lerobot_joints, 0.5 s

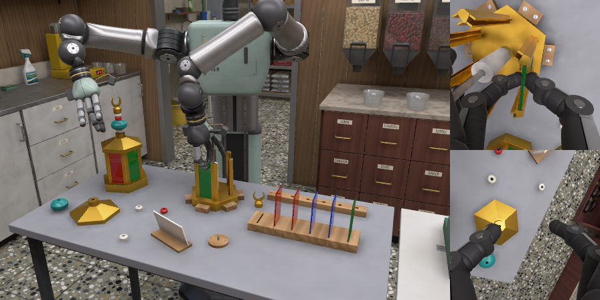R joints 129 75 -118 109 -71 20 111, 521 -360 1135, 26 35 -90, 91 22 35, 53, tips 0 -36 145, 23 103 129, 0 35 147, -23 103 129. L joints 115 -11 -125 88 -59 33 -14, 462 -49 996, -12 15 -98, 93 -32 -16, 0, tips 0 7 144, 23 -78 145, 0 -8 146, -23 -78 144. Torso joints 803. Base. Camera 1613 140 1489, -93 -10 -36, -10 99 -2
{"right_j1.pos": 129.2, "right_j2.pos": 75.4, "right_j3.pos": -118.2, "right_j4.pos": 109.3, "right_j5.pos": -71.0, "right_j6.pos": 20.3, "right_j7.pos": 111.4, "right_grip.pos": 42, "right_thumb_x.pos": 0.0, "right_thumb_y.pos": -36.0, "right_thumb_z.pos": 144.8, "right_index_x.pos": 23.0, "right_index_y.pos": 102.5, "right_index_z.pos": 129.3, "right_middle_x.pos": 0.0, "right_middle_y.pos": 34.6, "right_middle_z.pos": 146.7, "right_ring_x.pos": -23.0, "right_ring_y.pos": 102.6, "right_ring_z.pos": 129.3, "left_j1.pos": 114.6, "left_j2.pos": -10.9, "left_j3.pos": -125.1, "left_j4.pos": 87.5, "left_j5.pos": -59.5, "left_j6.pos": 33.3, "left_j7.pos": -13.7, "left_grip.pos": 0, "left_thumb_x.pos": 0.0, "left_thumb_y.pos": 7.4, "left_thumb_z.pos": 143.8, "left_index_x.pos": 23.0, "left_index_y.pos": -78.3, "left_index_z.pos": 145.0, "left_middle_x.pos": 0.0, "left_middle_y.pos": -7.7, "left_middle_z.pos": 145.6, "left_ring_x.pos": -23.0, "left_ring_y.pos": -78.3, "left_ring_z.pos": 144.4, "t1.pos": 803.1, "forward.pos": 0.0, "left.pos": 0.0, "turn_left.pos": 0.0}

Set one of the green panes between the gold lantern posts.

{"right_j1.pos": 129.2, "right_j2.pos": 75.3, "right_j3.pos": -118.2, "right_j4.pos": 109.2, "right_j5.pos": -71.0, "right_j6.pos": 20.4, "right_j7.pos": 111.3, "right_grip.pos": 42, "right_thumb_x.pos": 0.0, "right_thumb_y.pos": -36.4, "right_thumb_z.pos": 144.8, "right_index_x.pos": 23.0, "right_index_y.pos": 102.3, "right_index_z.pos": 129.4, "right_middle_x.pos": 0.0, "right_middle_y.pos": 34.2, "right_middle_z.pos": 146.7, "right_ring_x.pos": -23.0, "right_ring_y.pos": 102.3, "right_ring_z.pos": 129.4, "left_j1.pos": 114.3, "left_j2.pos": -10.9, "left_j3.pos": -125.3, "left_j4.pos": 87.4, "left_j5.pos": -59.3, "left_j6.pos": 32.9, "left_j7.pos": -13.7, "left_grip.pos": 0, "left_thumb_x.pos": 0.0, "left_thumb_y.pos": -4.6, "left_thumb_z.pos": 137.7, "left_index_x.pos": 23.0, "left_index_y.pos": -78.6, "left_index_z.pos": 145.0, "left_middle_x.pos": 0.0, "left_middle_y.pos": 11.8, "left_middle_z.pos": 135.0, "left_ring_x.pos": -23.0, "left_ring_y.pos": -77.3, "left_ring_z.pos": 145.4, "t1.pos": 803.0, "forward.pos": -0.1, "left.pos": 0.0, "turn_left.pos": 0.0}
